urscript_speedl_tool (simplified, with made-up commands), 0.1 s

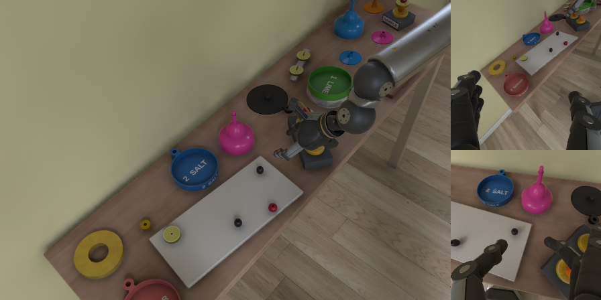R 81 812 659, -56 75 35, 49 -4 87, 55, tips 0 -37 145, 23 98 133, 0 35 147, -23 103 129. L -123 695 120, -18 52 84, 95 32 0, 126, tips 0 76 145, 23 -74 147, 0 -74 147, -23 -74 147. Base. Camera 1816, -7 78 62, 100 9 0

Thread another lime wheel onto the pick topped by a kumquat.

right: speedl(in_tool([0.070, -0.199, 0.097, 0.25, 0.00, -0.24]), a=5)
right: rq_move(140)
right: set_thumb([0.000, 0.000, 0.000])
right: set_index([0.000, 0.000, 0.000])
right: set_middle([0.000, 0.000, 0.000])
right: set_ring([0.000, 0.000, 0.000])
left: speedl(in_tool([-0.001, 0.001, -0.005, 0.00, 0.00, 0.00]), a=5)
left: rq_move(0)
left: set_thumb([0.000, 0.000, 0.000])
left: set_index([0.000, 0.000, 0.000])
left: set_middle([0.000, 0.000, 0.000])
left: set_ring([0.000, 0.000, 0.000])
set_base([0.000, 0.000, 0.00])
